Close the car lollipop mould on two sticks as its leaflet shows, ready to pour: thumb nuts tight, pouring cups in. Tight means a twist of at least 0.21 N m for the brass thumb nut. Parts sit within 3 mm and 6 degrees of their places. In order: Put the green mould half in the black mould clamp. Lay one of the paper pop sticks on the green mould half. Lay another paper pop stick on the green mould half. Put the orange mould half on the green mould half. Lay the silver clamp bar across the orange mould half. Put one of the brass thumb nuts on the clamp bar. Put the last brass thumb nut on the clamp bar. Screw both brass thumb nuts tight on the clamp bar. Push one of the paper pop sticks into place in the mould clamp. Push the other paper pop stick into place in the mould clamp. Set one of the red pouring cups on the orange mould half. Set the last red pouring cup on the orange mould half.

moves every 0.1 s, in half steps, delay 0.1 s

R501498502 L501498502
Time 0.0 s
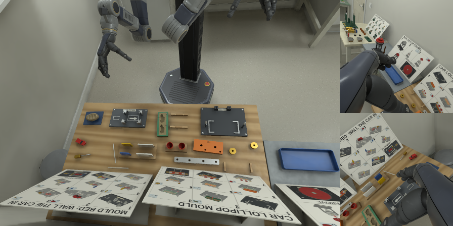C560 R426638386552559438416519449096t515488623i521606624m504606625r487607622l472604602e440667474 L549595390478555420407512534096t515512623i521394624m504394625r487393622l472396602e489628425

R501494502 L501492502
R501480502e499482498 L501480504e500484500
R501468502e501466502 L501468504e501474504
R501464504e501464504 L501466504e502472506
R501476504e501476502 L501476504e501482504
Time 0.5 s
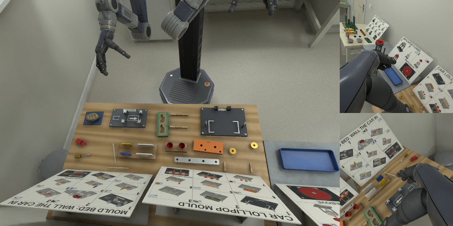C560 R426632386552559438416519449096t515488623i521606624m504606625r487607622l472604602e440661474 L549589390478555420407512534096t515512623i521394624m504394625r487393622l472396602e489622425

hold
hold
hold
hold
hold
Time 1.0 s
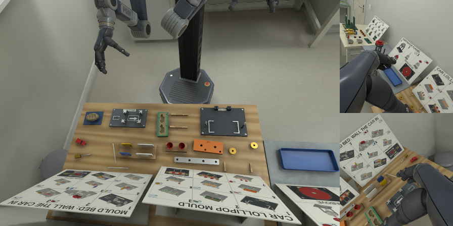C560 R426631386552559438416519449096t515488623i521606624m504606625r487607622l472604602e440660474 L549588390478555420407512534096t515512623i521394624m504394625r487393622l472396602e489621425

B502501501
B508505507
L502500499 B518511517
R504502494 B529517527
B538523534
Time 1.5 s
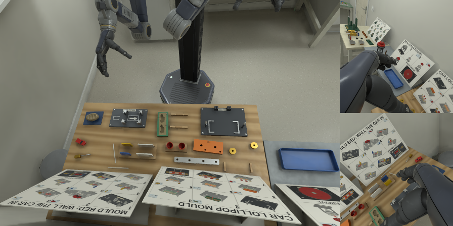C560 R430630379554558439418519446096t515488623i521606624m504606625r487607622l472604602e441660468 L554587388481555419406513531096t515512623i521394624m504394625r487393622l472396602e492621421

B544527539
B548530543
B549530545
B548529544
B544527541
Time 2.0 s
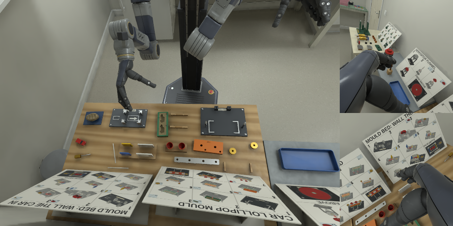C560 R459631338563559449428519433096t515488623i521606624m504606625r487607622l472604602e454660432 L579588366494556417402512516096t515512623i521394624m504394625r487393622l472396602e511621392

B538524535
B530519528
B521512519
B510506509
hold
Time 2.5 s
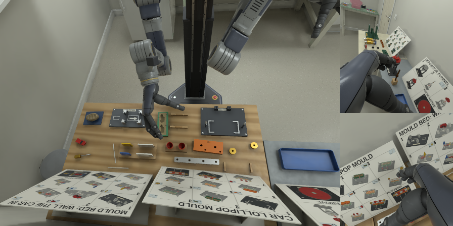C560 R483631315568559456435519426096t515488623i521606624m504606625r487607622l472604602e468660405 L599588356502556417401512505096t515512623i521394624m504394625r487393622l472396602e529620372

hold
hold
hold
hold
hold
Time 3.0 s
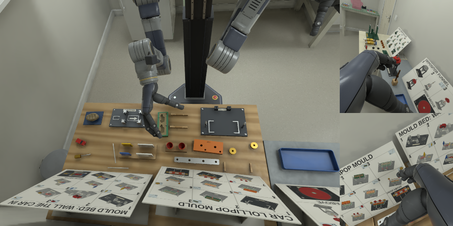C560 R482631316568559456435519426096t515488623i521606624m504606625r487607622l472604602e469660404 L598588357503555417401512505096t515512623i521394624m504394625r487393622l472396602e530621372

hold
hold
hold
hold
hold
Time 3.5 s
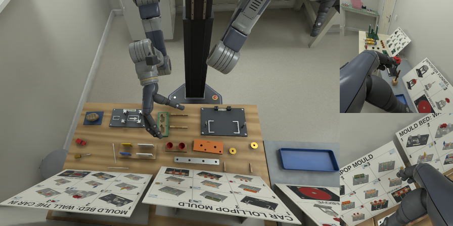C560 R482631316568559456435519426096t515488623i521606624m504606625r487607622l472604602e469660404 L598587357503555417401512505096t515512623i521394624m504394625r487393622l472396602e530621372

Ri501500500r500487501l500497502
Ri502500500m501500500r500460494l502476507
Ri502500500m502500500r502440468l506444494
Rm502500500r503451451l507440465
Rr503477455l504464454
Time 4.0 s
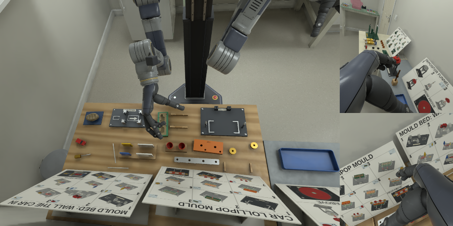C560 R482631316568559456435519426096t515488623i523605624m505606625r488551602l476559604e469660404 L598588357503555417401512505096t515512623i521394624m504394625r487393622l472396602e530621372

Rl501492468
Rl500501486
Rr500500497
hold
Li501500500r500513502l500503502
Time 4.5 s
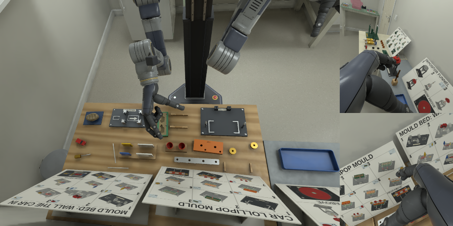C560 R482631316568559456435519426096t515488623i523606624m506606625r490540567l478539560e469660404 L598588357503555417401512505096t515512623i521394624m504394625r487393622l472396602e530621372

Li502500500m501500500r501546492l502524507
Li502500500m502500500r502561468l506556494
Lr502548450l507560465
Lr502520459l504536454
Ll501508468
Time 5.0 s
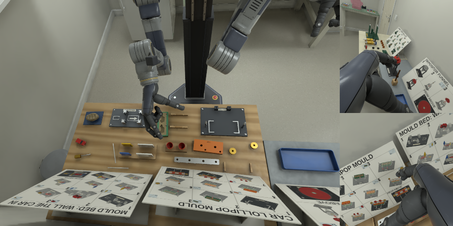C560 R482631316568559456435519426096t515488623i523606624m506606625r490540566l479539560e469660404 L598588357503555417401512505096t515512623i523394624m506394625r490460576l479462574e530621372

Ll500499486
Rt500502501i500497501m500498500 Lt500499501i500503501m500502500r500499494
R496508508497488503500t500510501i500487501m500490500 L499504492501508497500t500490501i500513501m500510500e491498505
R490522516492470509500t500511501i500486501m500488500 L500510475503518497500t500488501i500514501m500512500e482490508
R486532521489454512500t500513501i501489500m500488500 L499518452504534494500t500485501i501511500m500512500e491484499
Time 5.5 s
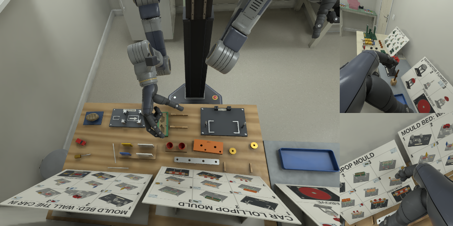C560 R481632317570559460440517421089t515494624i523596626m506600625r490540566l479539560e468661405 L598589355500556417401513510089t515506624i523404626m506400625r490460566l478461560e529620372

R483542525487442513500t500503501i501501500m500499500 L498528431505548490500t500497501i501499500m500501500
R482546527486438515500t500514501i500495501m500494500r500501498l500501498 L500536422504556488500t500486501i500505501m500506500r500500499l500499498
R483544526484436516500t500502500i500496500r500501500l500500499 L502544423506558487500t500497500i500504500r500501500l500500499
R486544528485436518500t500500499i500498499m500495500 L503556438507560489500t500500499i500502499
R487544530485436518500t500498499i500499499m500498500r500500501 L501570458507562489500t500502499i500501499r500500501
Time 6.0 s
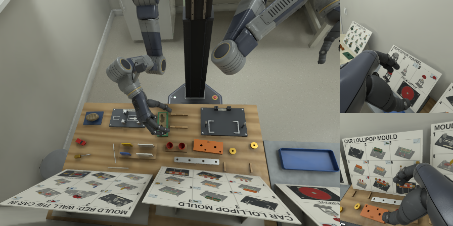C560 R477645325574566493491500400066t515507625i524587626m506589625r490541566l478539559e461663409 L596599336467563429419520555065t515492625i524413626m506411625r490460566l478461559e534618368

R490538527487444513500t500503500i500499500m500497500 L501570483505552490500t500490499i500503500m500506499r500499499l501500499e547514484
R492528520490458509500t501518499i499491500m500490499r500500497l501501498 L502560506504538492500t499500500i500501500m500501500r500499500l501500500e525486486
R491524518490466509500t500501500i500501500m501500500r499500500l501500500 L503554516504530492500t500502500e496414476
R491524518490466509500i500502500m500503500r500500501 L499556517504528492500r500500501e496360474
R490530520491456511500t499491500e493496492 L495572525506534492500e524352475
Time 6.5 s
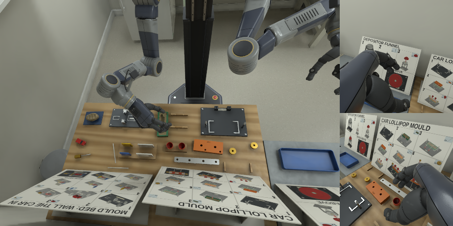C560 R474654331564575517535491407057t516513625i523585625m506584625r490540565l479539559e456661406 L596616334447569450450522583065t515493624i524413625m506413625r490459566l479461559e543611362

R491536524488448514500i500501500e481484475 L496586533508542491500e561376482
R492542528487442517500 L497594537507546489500e582418486
R491544530487438517500e467484482 L499600540504548488500e585466489
R489544531487436517500e454482488 L499602542506548487500e579500491
R487544532484436516500e447482492 L497602543507548489500e572514495
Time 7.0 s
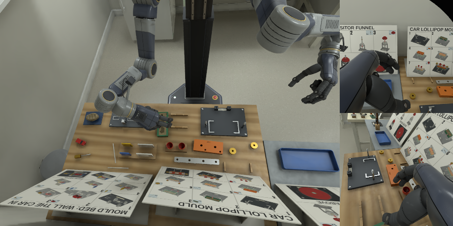C560 R470667340535587536582491444066t515506625i524587625m506587625r490540566l479539559e448657401 L595645345438576481493520598066t515493624i524413625m506413625r490460566l479461559e564584357

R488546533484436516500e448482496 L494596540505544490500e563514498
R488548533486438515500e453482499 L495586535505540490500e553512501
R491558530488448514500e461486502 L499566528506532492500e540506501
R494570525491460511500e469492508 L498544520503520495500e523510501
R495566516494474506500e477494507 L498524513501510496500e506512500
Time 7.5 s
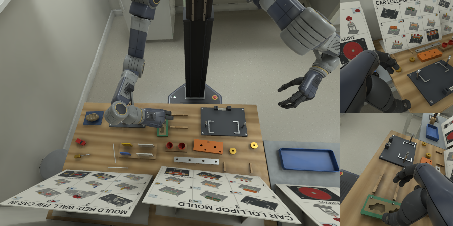C560 R466683348503593535600499494066t515506625i524587625m506587625r490540566l479539559e436653401 L594666354440580504527515595066t515493624i524413625m506413625r490460566l479461559e577588357

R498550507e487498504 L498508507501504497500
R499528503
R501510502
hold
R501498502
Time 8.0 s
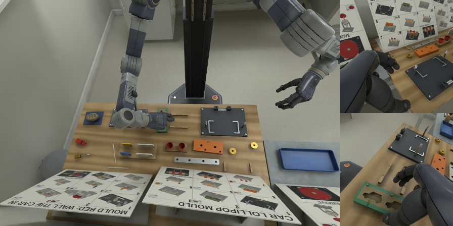C560 R465691348500594534600500499066t515506625i524587625m506587625r490540566l479539559e434653403 L593667355441581506529514595066t515493624i524413625m506413625r490460566l479461559e577589357

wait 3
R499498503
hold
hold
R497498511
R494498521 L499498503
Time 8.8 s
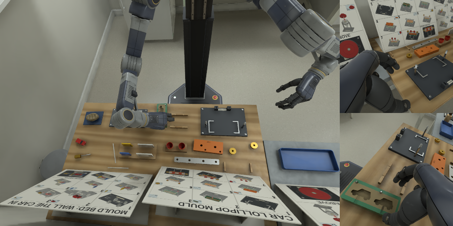C560 R465691349500594534600500499066t515506625i524587625m506587625r490540566l479539559e434654403 L594667354441581506529514595066t515493624i524413625m506413625r490460566l479461559e577589357

R491498530
R491498537e492510528
R491500530e487506525
R492500521e490502516
R497498511e494500506
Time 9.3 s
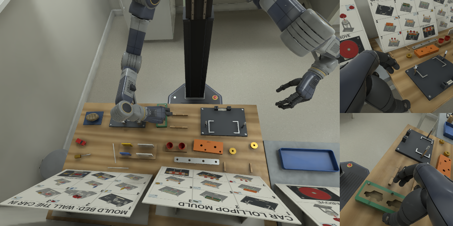C560 R463691356500594534600500498066t515506625i524587625m506587625r490540566l479539559e433656410 L593667355441581506529514595066t515493624i524413625m506413625r490460566l479461559e577589357

L501498502
R499500503
R499500503
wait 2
R501514502
R501530504
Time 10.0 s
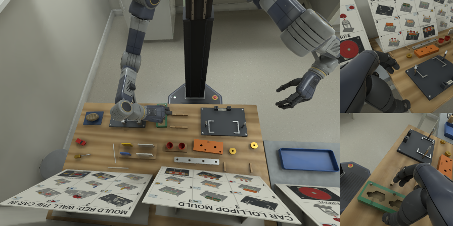C560 R463691357500594534600500499066t515506625i524587625m506587625r490540566l479539559e432657411 L594667355441581506529514595066t515493624i524413625m506413625r490460566l479461559e577588357

R499538504
R499538504
R501530502
R501518502
R499508503
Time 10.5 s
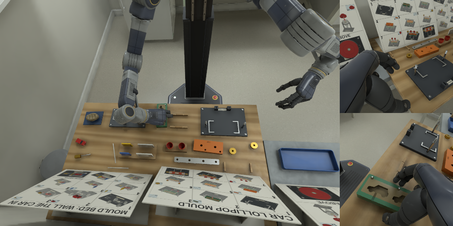C560 R463700357500594534600500499066t515506625i524587625m506587625r490540566l479539559e434658412 L594667355441581506529514595066t515493624i524413625m506413625r490460566l479461559e577588357

R499502503
hold
hold
Rt500504500i500495500m500495500
hold
Rt500504500m500495500
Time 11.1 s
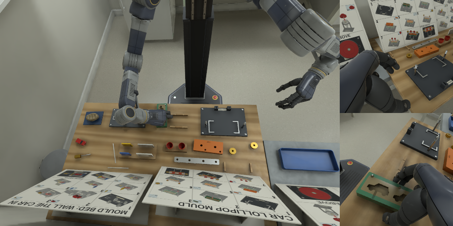C560 R463701357500594534600500499062t515508625i524585625m506585625r490540566l479539559e434658412 L594667355441581506529514595066t515493624i524413625m506413625r490460566l479461559e577588357

Rt500504500i500495500m500495500
Rt500504500i500495500m500495500
Rt500504500i500495500m500495500
Rt500499500i500499500m500495500
Rt501512499i500494499m500495499r500500499l500501499
Rt502526495i499488498m500490497r500500497l500500498
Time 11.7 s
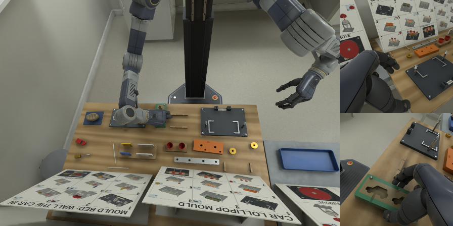C560 R463701357500594534600500499051t515512625i524578625m506577625r490541566l479539559e434658412 L594667355441581506529514595066t515493624i524413625m506413625r490460566l479461559e577588357

Rt503538490i498483497m500485495l501500497
R501490502t503535491r500500497l501500497
R501472502t503537490i498480496m499481495r500500497
R500446500t503536490l500500498
R498422501i499480496r499500497l500500498e470478487
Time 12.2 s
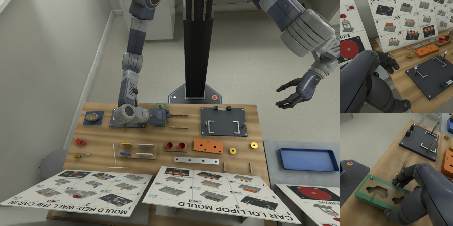C560 R463695357500594534600500499048t515514625i523577625m506577625r491540562l479539555e433657411 L594667355441581506529514595066t515493624i524413625m506413625r490460566l479461559e577588357

R514416498500510500500e457472491
R542428493500530500500r500500497l500501498e466480499
R569452486502546499500e495504510
R589480481501558497500e526524521
R599496480499564498500t502537489m500482494r500501498l500501499
